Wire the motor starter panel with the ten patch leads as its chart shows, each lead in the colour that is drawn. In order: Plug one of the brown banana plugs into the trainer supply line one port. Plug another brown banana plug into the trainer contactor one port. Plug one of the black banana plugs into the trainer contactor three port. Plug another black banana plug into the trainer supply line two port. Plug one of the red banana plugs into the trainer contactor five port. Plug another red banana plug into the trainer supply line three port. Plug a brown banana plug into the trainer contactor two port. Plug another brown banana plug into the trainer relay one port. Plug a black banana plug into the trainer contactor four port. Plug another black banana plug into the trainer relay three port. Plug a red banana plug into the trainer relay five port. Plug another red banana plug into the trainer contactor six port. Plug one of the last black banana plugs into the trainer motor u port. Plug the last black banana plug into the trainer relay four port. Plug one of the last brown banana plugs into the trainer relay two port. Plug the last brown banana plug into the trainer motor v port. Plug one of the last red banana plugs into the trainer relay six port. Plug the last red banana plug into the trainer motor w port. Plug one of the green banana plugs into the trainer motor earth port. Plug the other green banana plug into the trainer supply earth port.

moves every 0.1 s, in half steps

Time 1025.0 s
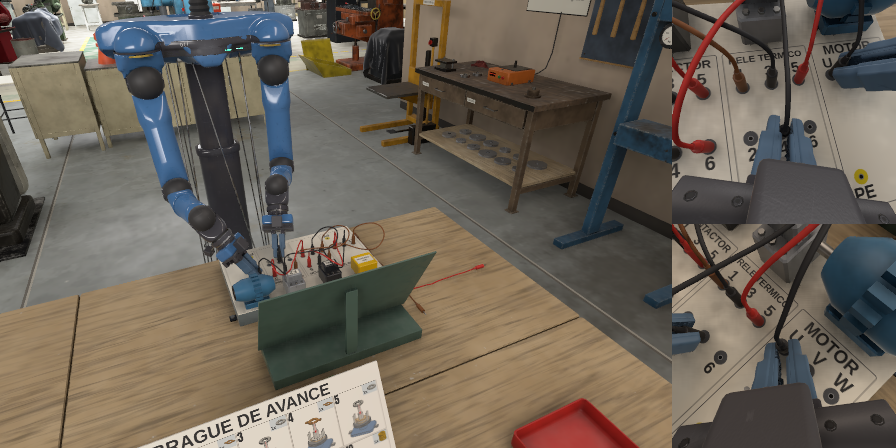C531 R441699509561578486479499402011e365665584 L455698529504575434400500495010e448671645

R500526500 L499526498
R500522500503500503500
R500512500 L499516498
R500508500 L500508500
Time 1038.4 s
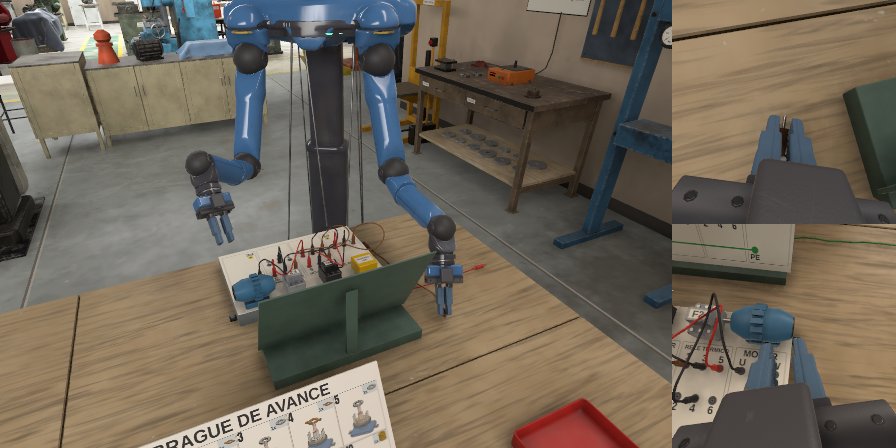C531 R426661496533573440421486440021e422651603 L575706471499582443400500501011e549649580

L598496515
L598496515
L593496511
L587492506
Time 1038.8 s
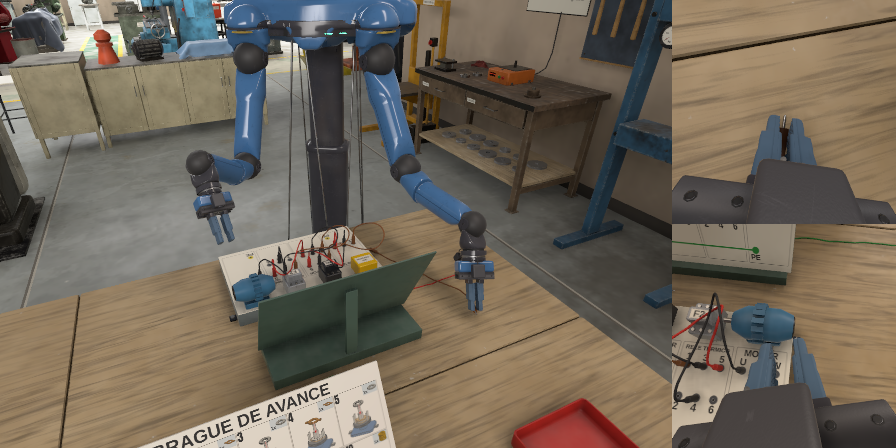C531 R426661497533573440421486440021e422651603 L597706474499582443400500501011e558646577

L565502502
L534524503
L513530502499500498500
L504518501
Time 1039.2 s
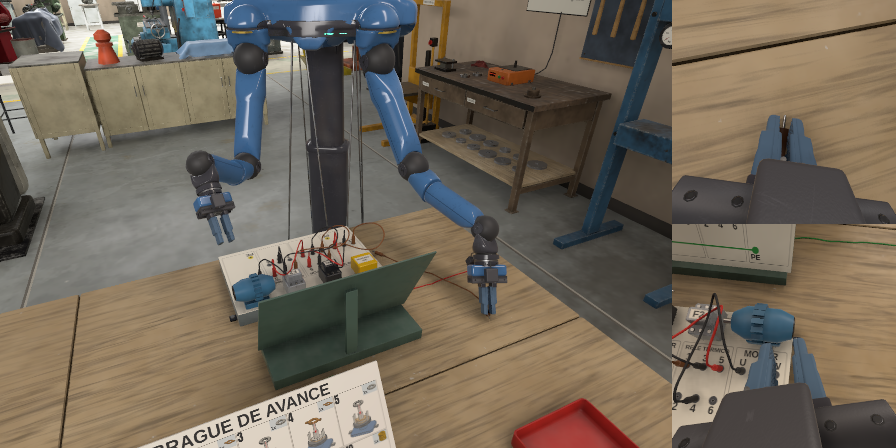C531 R426661497533573440421486440021e422651603 L604710474499582442400500501011e564642574

L501508502
hold
L498502501
hold
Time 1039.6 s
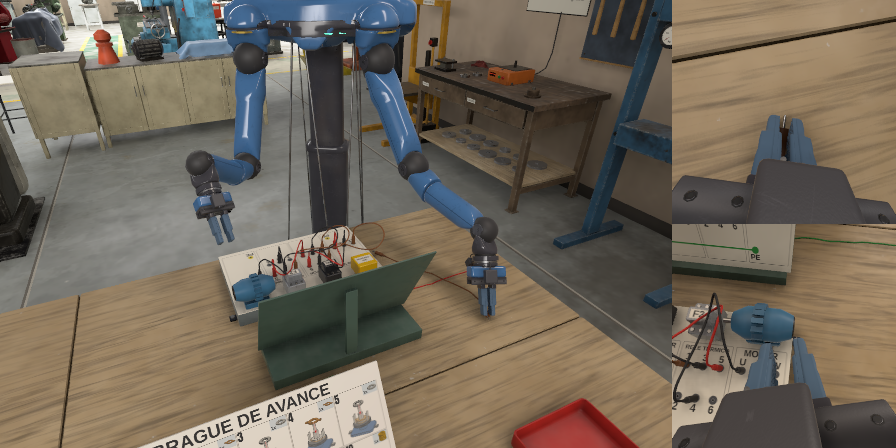C531 R426661497533573440421486440021e422651603 L604711474500582442400500501011e564642574

L500500500
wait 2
R500500500500500500540 L500498500500500500525
R500500500500500500540
R500498500500500500540 L500500500
R501498502500500500540
